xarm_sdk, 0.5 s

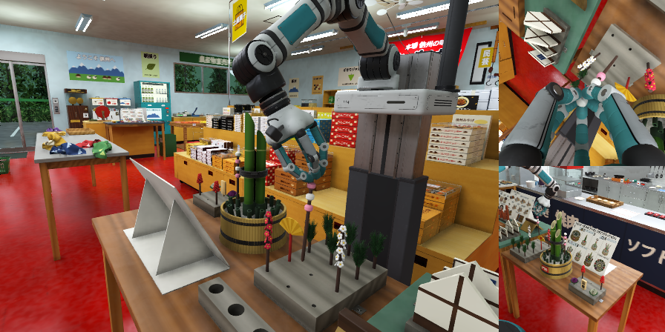R 646 212 1054, -37 35 -86, -41 -89 -19, 10, tips 0 -13 145, 12 -4 146, 8 10 146, -8 11 145, -13 -4 146. Base. Camera 1084 580 1190, -58 -78 -22, -80 59 2
arm.set_servo_cartesian([645.6, 211.9, 1053.9, -167.5, 28.0, -18.6])
arm.set_gripper_position(55)
arm.move_thumb(0.0, -12.8, 144.9)
arm.move_index(11.8, -4.0, 145.9)
arm.move_middle(7.7, 10.4, 145.9)
arm.move_ring(-7.9, 11.0, 145.0)
arm.move_little(-12.9, -3.8, 146.5)
base.move(0.0, 0.0, 0.0)

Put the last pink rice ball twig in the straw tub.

arm.set_servo_cartesian([613.4, 154.4, 1070.6, -169.1, 24.6, 1.9])
arm.set_gripper_position(92)
arm.move_thumb(0.0, 9.4, 128.9)
arm.move_index(-21.4, 7.0, 117.6)
arm.move_middle(-13.1, -17.3, 118.0)
arm.move_ring(11.2, -15.8, 118.9)
arm.move_little(21.5, 6.8, 117.5)
base.move(0.0, -0.2, 0.0)
